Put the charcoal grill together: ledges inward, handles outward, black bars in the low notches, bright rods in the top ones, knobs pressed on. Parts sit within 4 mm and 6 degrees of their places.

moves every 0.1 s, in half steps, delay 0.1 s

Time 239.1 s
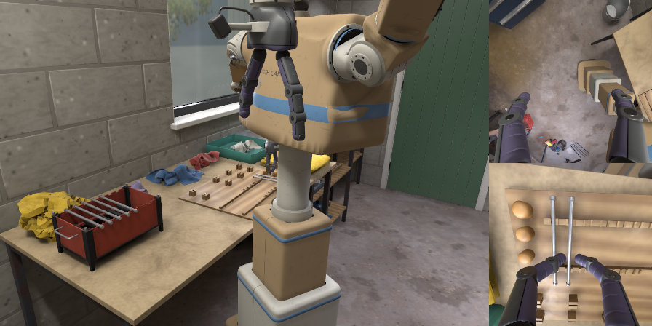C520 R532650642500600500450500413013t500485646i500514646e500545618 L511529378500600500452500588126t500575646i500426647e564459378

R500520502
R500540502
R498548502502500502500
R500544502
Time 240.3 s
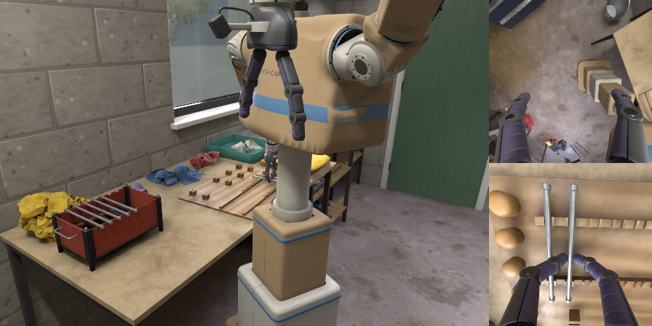C520 R532662643499600500450500413005t500489646i500511647e510553612 L511529378500600500452500588126t500575646i500426647e564459378

Rt500503499i500495498
Rt500506497i500491496
Ri500492496
R500492500t500506498i500491497
R502476498
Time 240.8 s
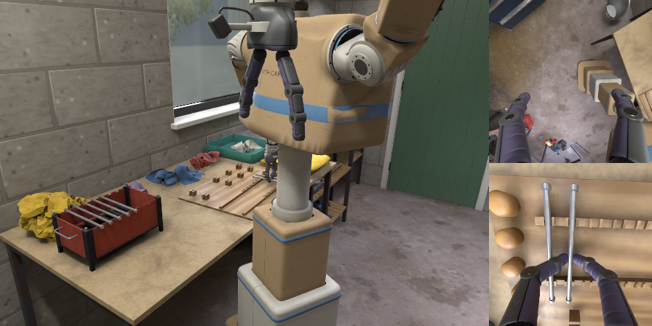C520 R532662643499600500450500413003t500490646i500510646e510552613 L511529378500600500452500588126t500575646i500426647e564459378

R500460500
R500452500
R500452500
R500468498
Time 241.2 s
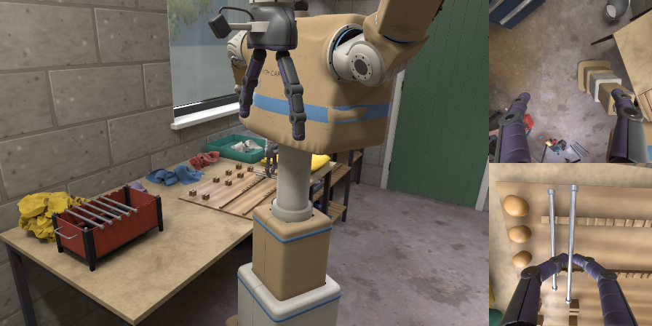C520 R532653643499600500450500413003t500490646i500510647e502547617 L511529378500600500452500588126t500575646i500426647e564459378

R500486498
hold
hold
hold
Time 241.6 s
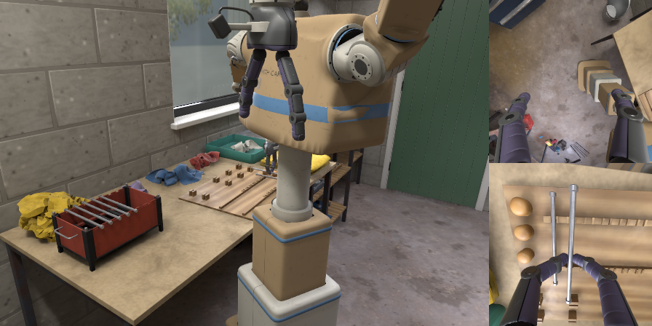C520 R532652643499600500450500413003t500490646i500510647e501546618 L511529378500600500452500588126t500575646i500426647e564459378

hold
R502498498
hold
hold
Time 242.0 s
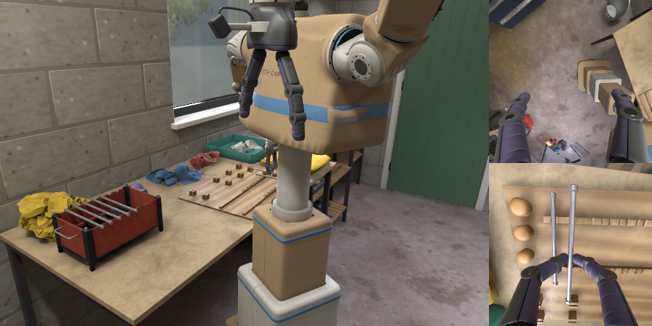C520 R532652643499600500450500413003t500490646i500510647e501546618 L511529378500600500452500588126t500575646i500426647e564459378

R502496500
hold
hold
B497498501
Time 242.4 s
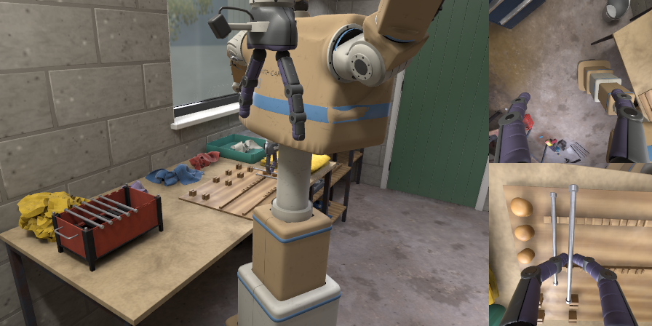C520 R532652643499600500450500413003t500490646i500510647e501546618 L511529378500600500452500588126t500575646i500426647e564459378

B488494503
B480491505
B480491506
B488494504
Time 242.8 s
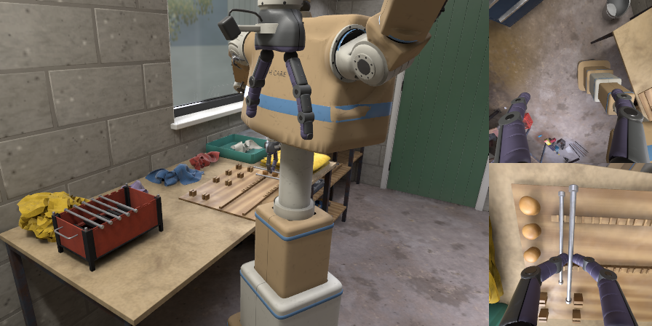C520 R534652649499600500451500413003t500490646i500510647e504546623 L517529383500600500451500587126t500575646i500426647e571459384

hold
hold
hold
hold
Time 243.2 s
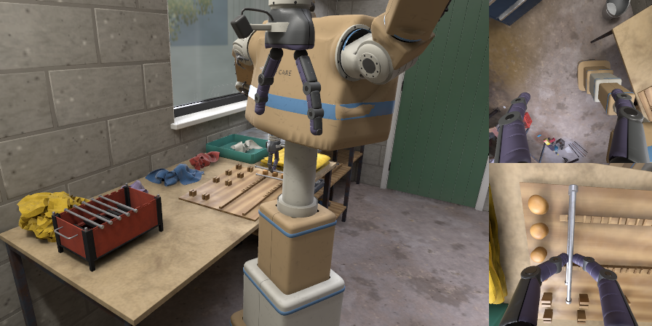C520 R534651649499600500451500413003t500490646i500510647e504546624 L517530383501600500451500587126t500575646i500426647e571459385

R506500501
hold
hold
hold
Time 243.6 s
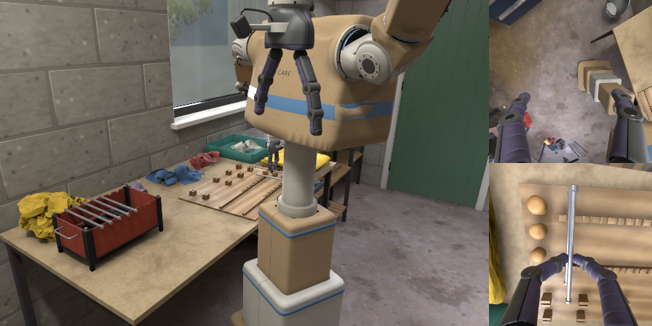C520 R535652650499600500451500413003t500490646i500510647e504546624 L517529384500600500451500587126t500575646i500426647e571459385

hold
R483478492500492500500
R463464485500480500500
R430466473500464500500
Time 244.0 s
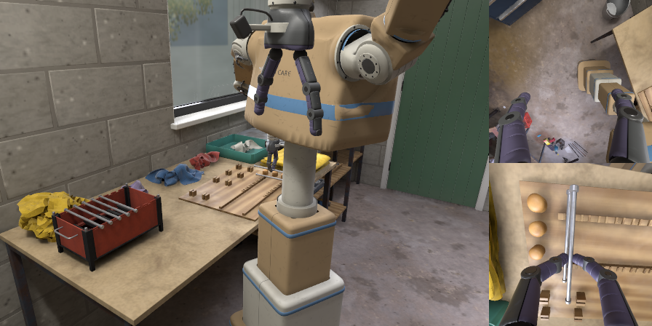C520 R531648648499600500457500410003t500490646i500510647e498543625 L517529384500600500451500587126t500575646i500426647e571459385

R406476463500452500500
R395478456500448500500
R394478452498446500500
R397478448499446498500
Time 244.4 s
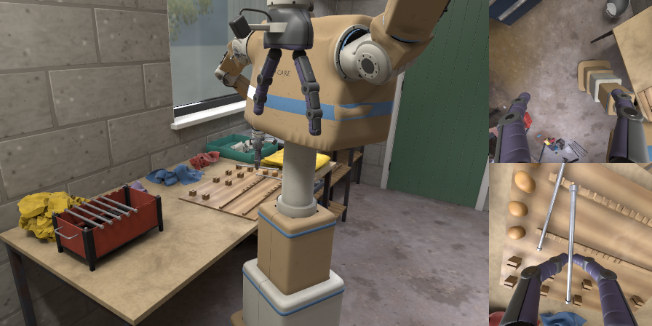C520 R510644640499600500492500400003t500490646i500510647e480532625 L517529384500600500451500587126t500575646i500426647e571459385

R402478447499446498500
R398478445500444500500
R403480444500446500500
R402478439500444500500
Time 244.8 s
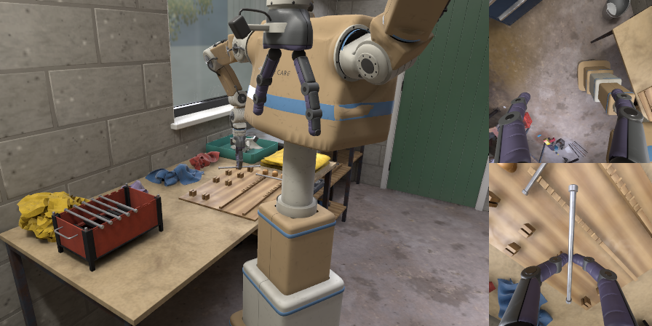C520 R489640629500600500530501405003t500490646i500510647e471517625 L517529384500600500451500587126t500575646i500426647e571459385

R408478439498446500500
R406478436500446500500
R411480435500446500500
R412478431500446500500
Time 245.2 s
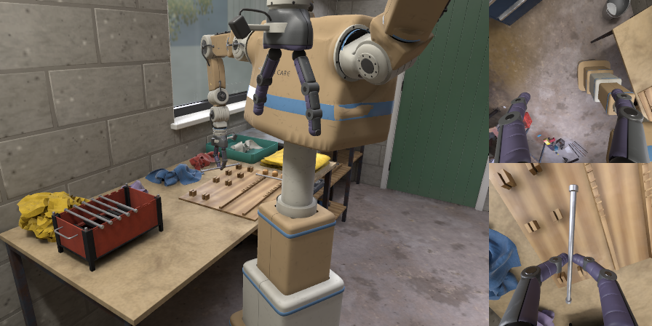C520 R469636615500600500565500424003t500490646i500510647e469510624 L517529384500600500451500587126t500575646i500426647e571459385

R414478430500446498500
R415478426500446498500
R417480424500446500500
R420480421500446500500
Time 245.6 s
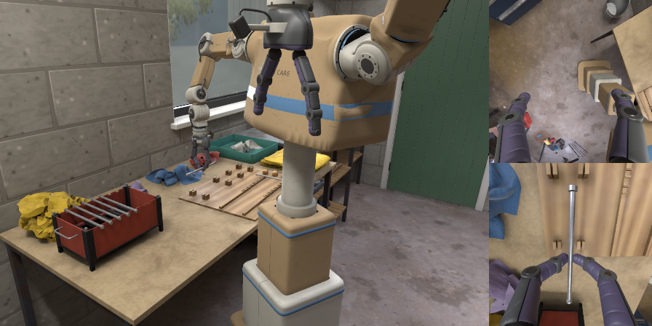C520 R451633600500600500589500454003t500490646i500510647e466514622 L517529384500600500451500587126t500575646i500426647e571459385

R423478420502446500500
R426478416502446500500
R428478417500448500500e457550457
R430480413500448500500e450548445
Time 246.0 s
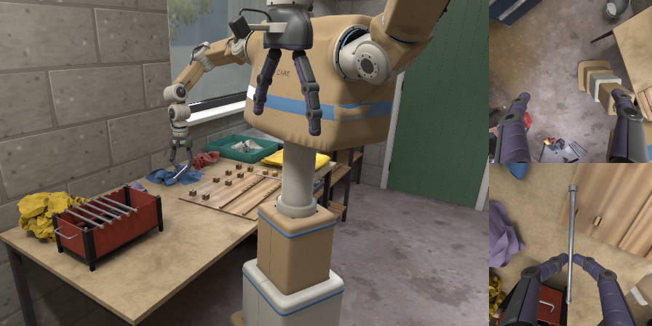C520 R434629583500600500600500491003t500490646i500510647e459524616 L517529384500600500451500587126t500575646i500426647e571459385

R429480409502446500500e444544433
R432484405502444500500
R434488406500444500500
R439494405500446500500
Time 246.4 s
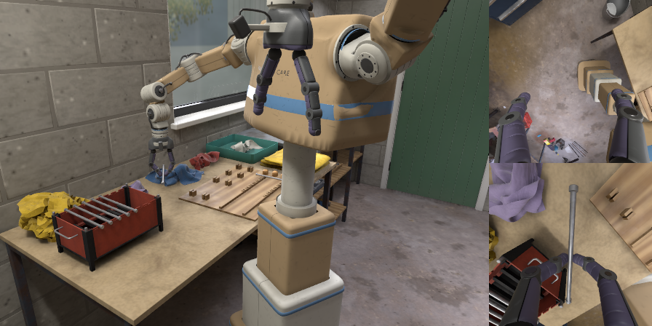C520 R419626564501600500595499530003t500490646i500510647e448532601 L517529384500600500451500587126t500575646i500426647e571459385

R440496401500446502500
R442496400501446502500
R446496401501446502500
R447496397500446502500
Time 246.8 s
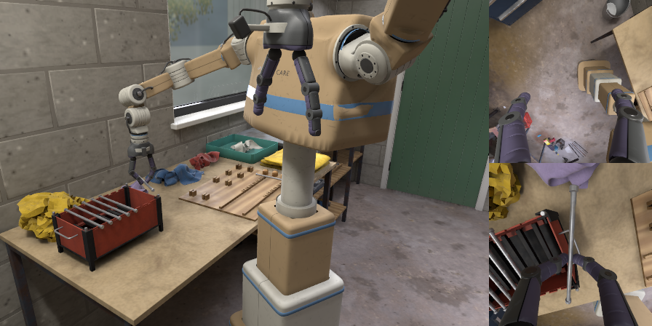C520 R406626543500600501576499565003t500490646i500510647e439535579 L517529384500600500451500587126t500575646i500426647e572459385

R451500404500450502500
R465516430500462502500
R481528460500478502500
R493524486500490502500
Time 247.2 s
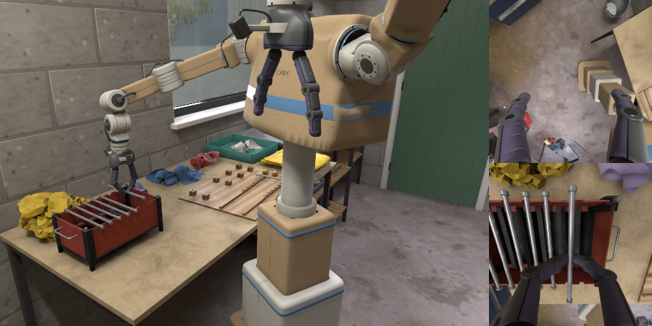C520 R399629528500600500556499583003t500490646i500510647e436536557 L517530383500600500451500587126t500575646i500426647e572459385

hold
hold
hold
hold
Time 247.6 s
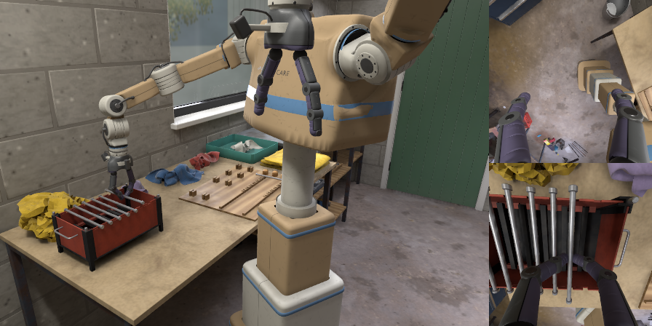C520 R398631528500600500555500584003t500490646i500510647e436536556 L517529384500600500451500587126t500575646i500426647e572459385

hold
R505494503
hold
hold
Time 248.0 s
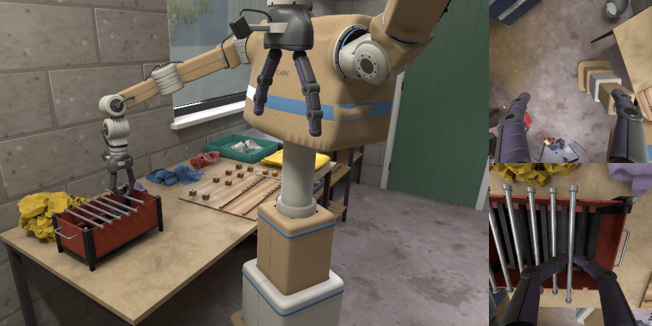C520 R398631528500600500555500584003t500490646i500510647e436536556 L517530383500600500451500587126t500575646i500426647e572459385

R505496503
hold
hold
R503496503
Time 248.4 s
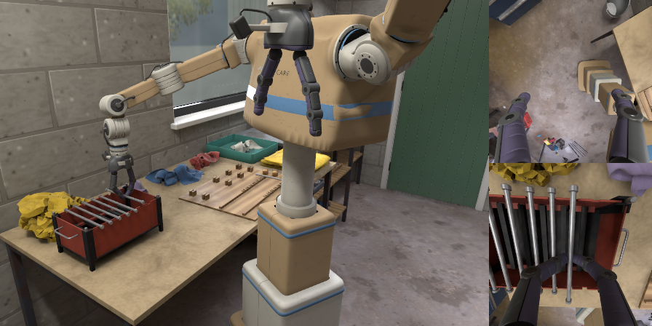C520 R398631528500600500555500584003t500490646i500510647e436536557 L517529383500600500451500587126t500575646i500426647e572459385

hold
hold
R503504505
R502512507
R503516505
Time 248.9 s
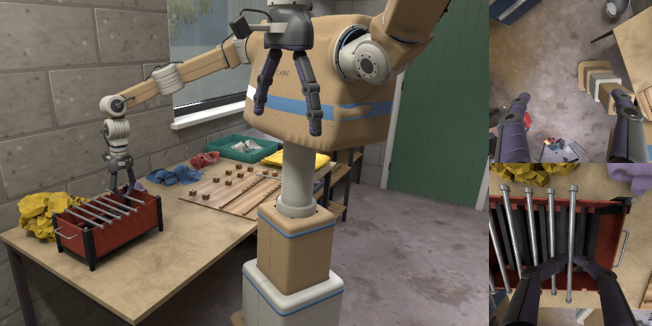C520 R398632528500600500555500584003t500490646i500510647e437537556 L517529383500600500451500587126t500575646i500426647e572459385

R506514501
R504508499
hold
R503496503
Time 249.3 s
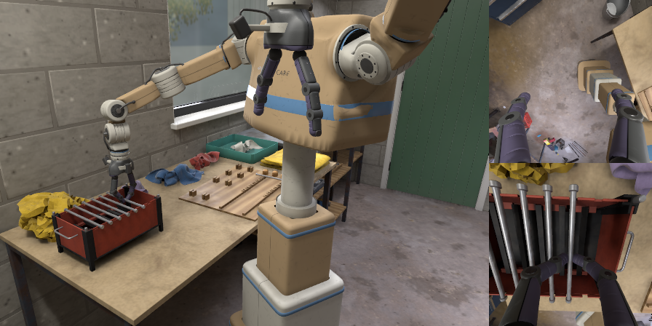C520 R398635528500600500555500584003t500490646i500510647e437538554 L517529383500600500451500587126t500575646i500426647e572459385

hold
Rt500504498i500493497
R503498503t500501499i500498499
Rt500499500i500501500
R506496501t500497500i500503500
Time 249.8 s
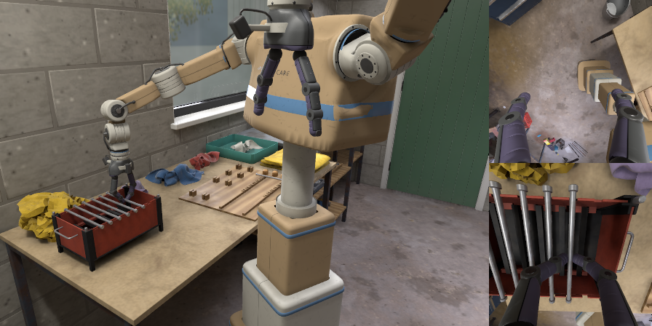C520 R398635529500600500555500584004t500489646i500510647e437538554 L517529383500600500451500587126t500575646i500426647e572459385

R506494501t500496500i500505500
R504490501
R503480503
R508460510500504500500i500501500
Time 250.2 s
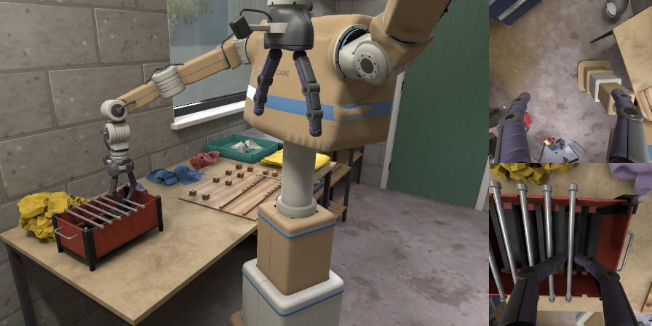C520 R398634528500600500555500584013t500485646i500514647e437537555 L517530383500600500451500587126t500575646i500426647e572459385

R515448522500510500500
R532458555500526500500
R547478585498544500500
R557490604498554500500
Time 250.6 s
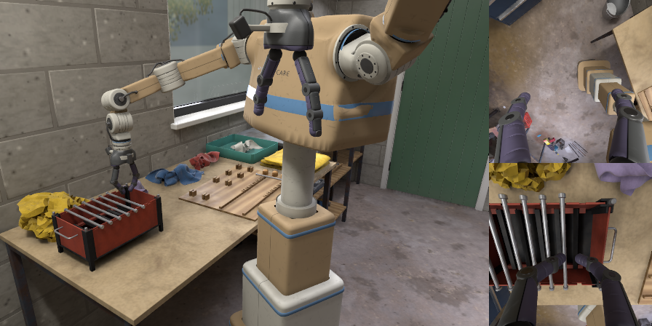C520 R402626536499600500565500576014t500485646i500515647e437535574 L517530383500600500451500587126t500575646i500426647e572459385

R561496605500554498500
R564502602500554498500
R566506600499556498500
R569508599498556500500
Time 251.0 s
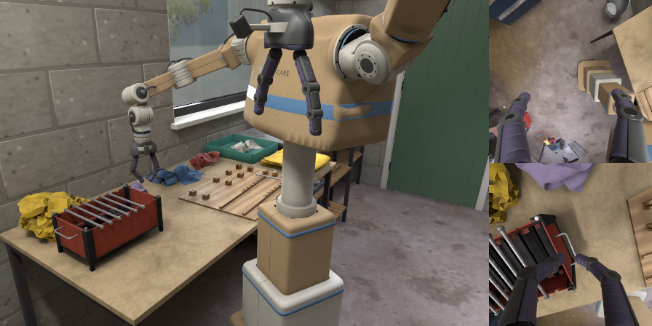C520 R414626557499600500589501545014t500485646i500515647e446534597 L517529384500600500451500587126t500575646i500426647e571459385

R571512597500556500500
R572514594500554500500
R573514590499554498500
R575514588499554498500
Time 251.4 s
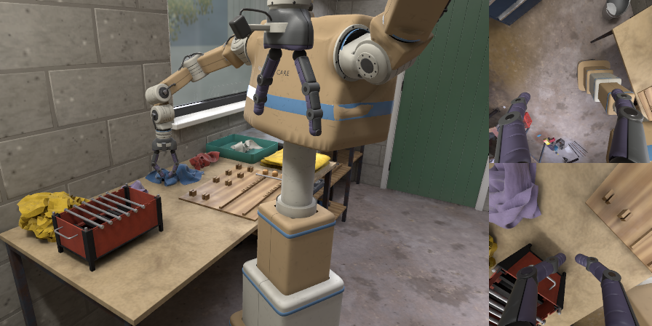C520 R428629577499600500600501507014t500485646i500515647e457527613 L517529384500600500451500587126t500575646i500426647e571459385

R578514585498554500500
R583512584500554500500
R587512585500556500500
R586514580500554500500
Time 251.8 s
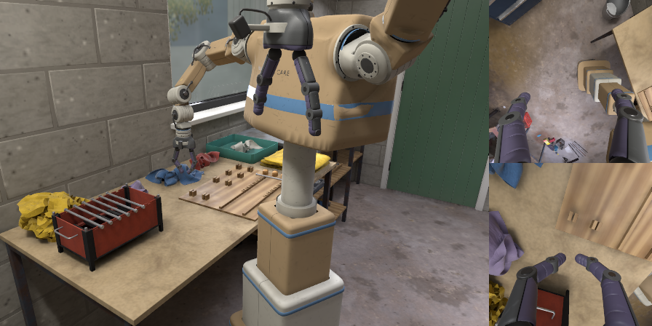C520 R445632595500600500595500468014t500485646i500515647e465516621 L517529384500600500451500587126t500575646i500426647e571459385

R586514576500554500500
R589514575500554502500
R591514574498554501500
R594514570498554501500
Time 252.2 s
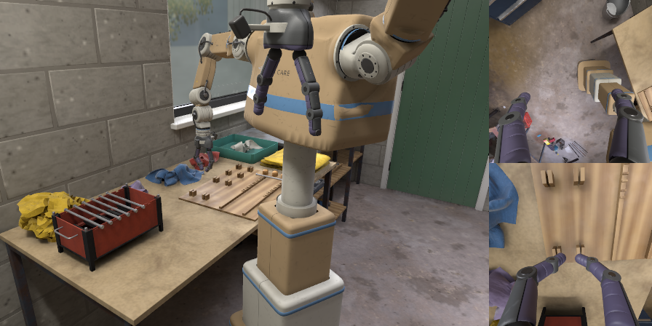C520 R463636611500600501575500434014t500485646i500515647e468511624 L517529384500600500451500587126t500575646i500426647e571459385

R595514568500554500500
R598514565500556500500
R598514561500554502500
R603514560500554502500
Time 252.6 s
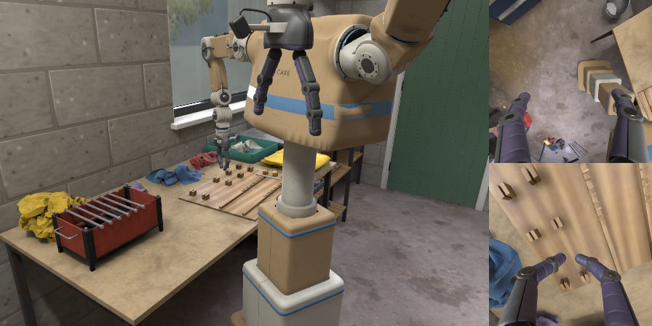C520 R482640625500600500544500410014t500485646i500515647e471516625 L517529384500600500451500587126t500575646i500426647e571459385

R602514555500554502500
R602514554500554500500
R605514552502554500500e543570502
R606514548502554500500e553572501
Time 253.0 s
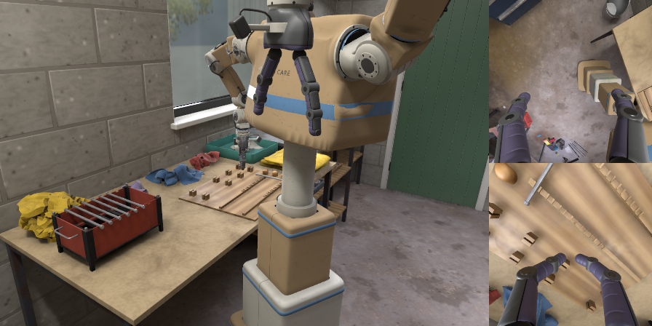C520 R503643637500600500507500400014t500485646i500515647e477528626 L517529384500600500451500587126t500575646i500426647e571459385

R609514545500556502500
R609512543500554502500
R609514541502554500500
R587522531502544500500
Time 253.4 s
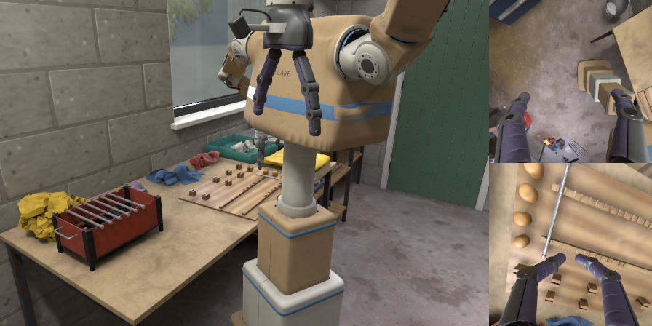C520 R525646647500600499468499405014t500485646i500515647e495541626 L517529384500600500451500587126t500575646i500426647e571459385

R559526520502530500500
R532518512502516500500
hold
hold
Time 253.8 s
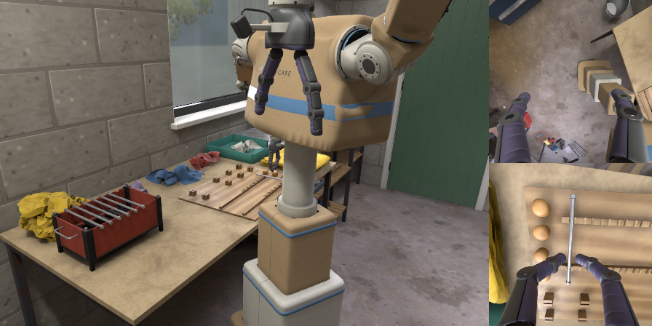C520 R537651651500600500450500413014t500485646i500515647e506545624 L517529384500600500451500587126t500575646i500426647e571459385

hold
hold
hold
R499500498
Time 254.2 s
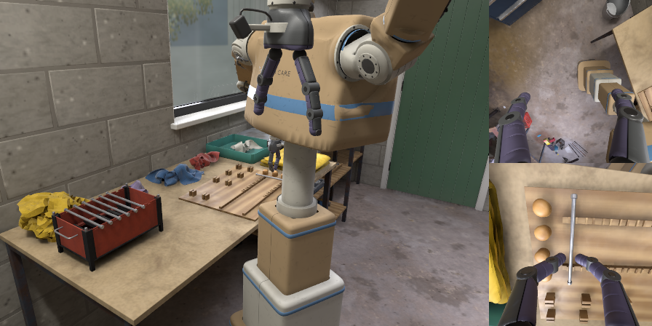C520 R536651651500600500451500413014t500485646i500515647e506545624 L517529384500600500451500587126t500575646i500426647e571459385

R497500497
hold
hold
hold
R502520499
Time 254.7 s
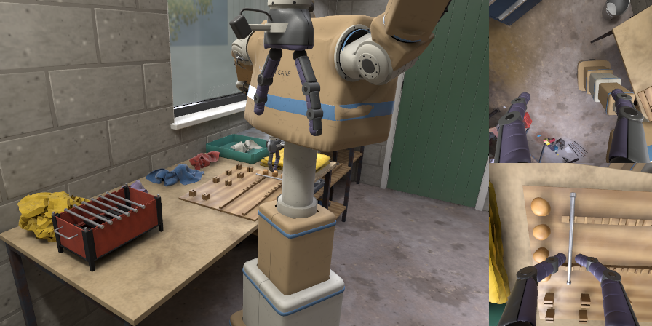C520 R536651651500600500451500413014t500485646i500515647e505545624 L517529384500600500451500587126t500575646i500426647e571459385

R505542497
R505552497
R504546499500502500500
R502526500
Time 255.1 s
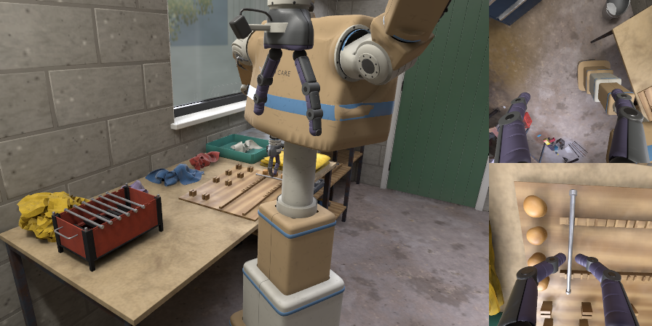C520 R536659650500600500451500413014t500485646i500515647e514551619 L517529384500600500451500587126t500575646i500426647e571459385

hold
hold
R500498498
Rt500506500i500494500
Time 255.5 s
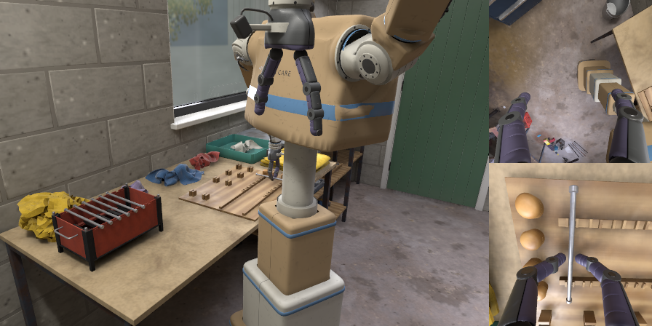C520 R536662650500600500450500414014t500485646i500515647e516552618 L517529384500600500451500587126t500575646i500426647e571459385

R500500498
R500502500t500506500i500494500
Rt500501500
R502500499t500504498i500494497
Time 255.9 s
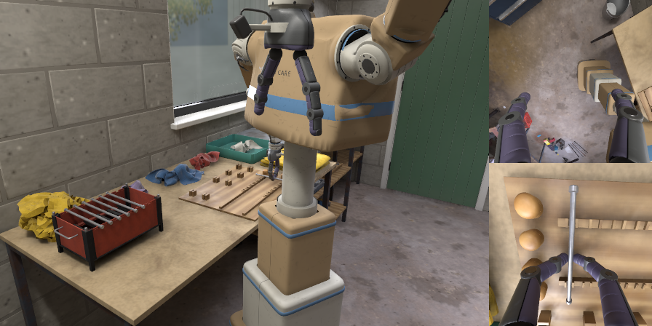C520 R536662650500600500450500413004t500490647i500511648e516553618 L517529384500600500451500587126t500575646i500426647e571459385

Rt500506497i500490495
Ri500491496
R500496500t500507498
R500492500
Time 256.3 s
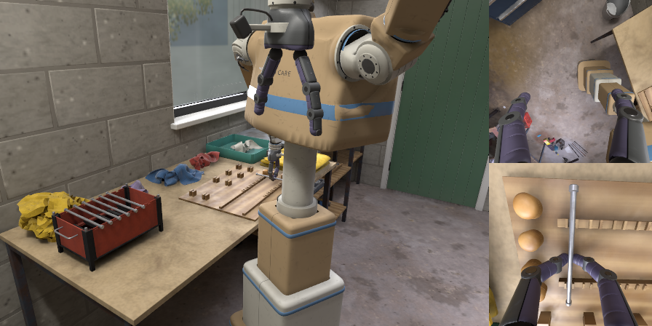C520 R536663650500600500450500414002t500490646i500509646e516553618 L517529384500600500451500587126t500575646i500426647e571459385

R497470497500498500500
R487450493500492500500t500506497
R454446485500476500500e396460528
R421454471500460500500i500493497e380460518
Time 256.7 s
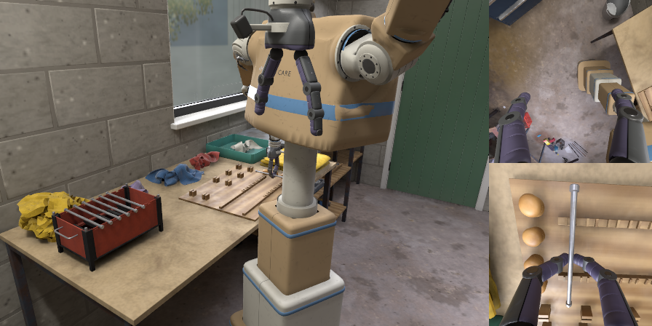C520 R534656649500600500454500411000t500494645i500506645e503547623 L517529384500600500451500587126t500575646i500426647e571459385

R402462464500450500500i500495498
R393468456500444500500i500497499
R398474453499444498500
R399474451498442500500t500502500i500499500
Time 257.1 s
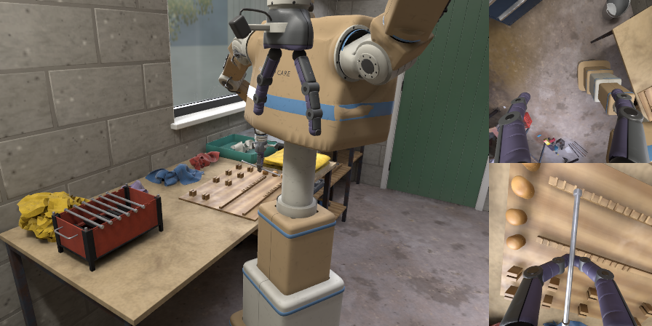C520 R513649642499600501488501401000t500496644i500502644e481536624 L517529384500600500451500587126t500575646i500426647e571459385

R402474447498444500500
R402474445498444500500i500498499
R403474444498444500500i500494497
R403474442500444500500t500502499
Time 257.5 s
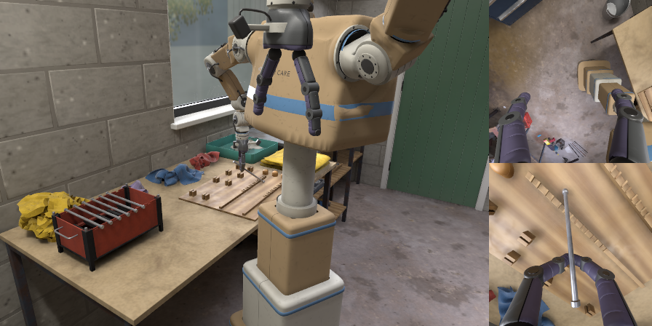C520 R492644631500600500528500404000t500497644i500503644e471521624 L517529384500600500451500587126t500575646i500426647e571459386

R405476440500444500500i500495498
R408474437500442500500t500502500i500498500
R411474435500444500500t500502499i500497499
R410474431500444500500t500504498i500495498
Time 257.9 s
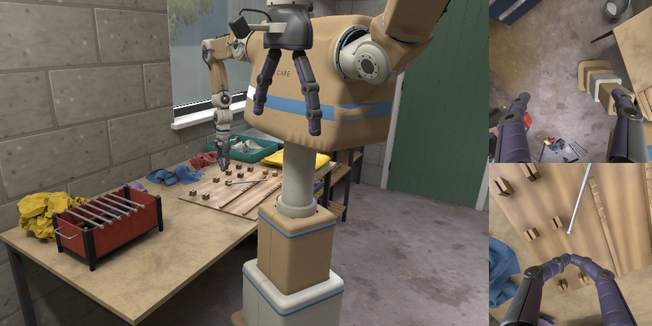C520 R472639618499600500564501423000t500493646i500505646e469513624 L517529384500600500451500587126t500575646i500426647e571459385

R414474430500444498500i500494498
R425476435500450498500t500506497i500493497
R456486461500468500500
R487494487
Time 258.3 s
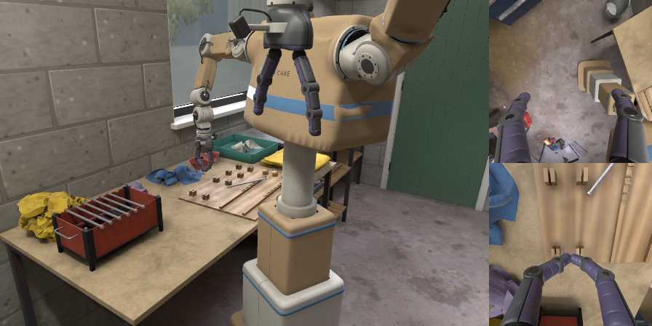C520 R455635604500600500588500452000t500493646i500506646e467513623 L517529384500600500451500587126t500575646i500426647e571459385

Rt500503499i500496499
hold
hold
Ri500496498
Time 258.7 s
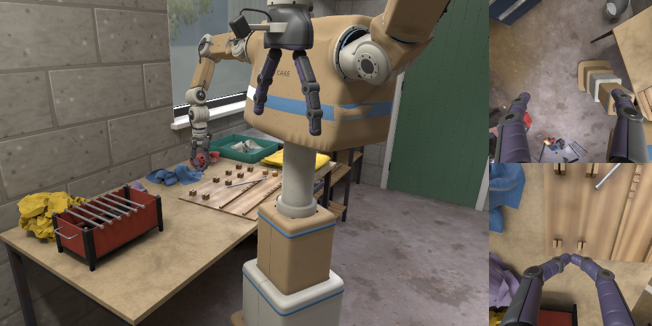C520 R454635604500600500589500454000t500493646i500506646e467513623 L517529384500600500451500587126t500575646i500426647e571459385

R510498502500502500500t500502498i500497498
R524502512502508500500t500498499i500502499
R543506525502518499500t500493500i500507501
R563512536502526499500t500492500i500509501
